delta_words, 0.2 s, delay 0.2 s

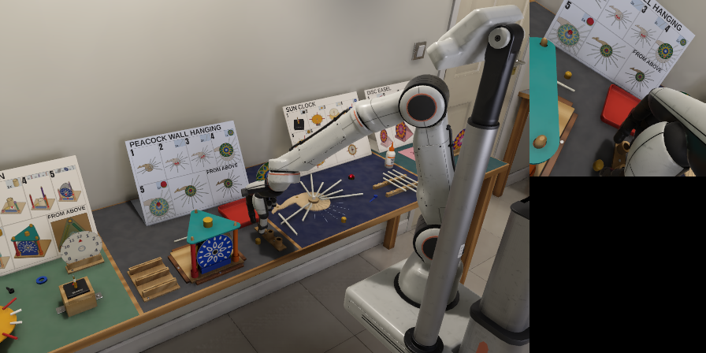R -5 844 1219, 0 100 0, -40 0 92, 26, tips 21 33 177, 21 99 179, 9 62 105, -14 57 94, -30 56 85. Base. Camera 923, 1 48 88, 100 -2 0

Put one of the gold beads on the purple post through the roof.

R right 1 down 13 away 1 tipaway 0 close 1t500500500i500500500m500500500r500500500l501500500 B500500500
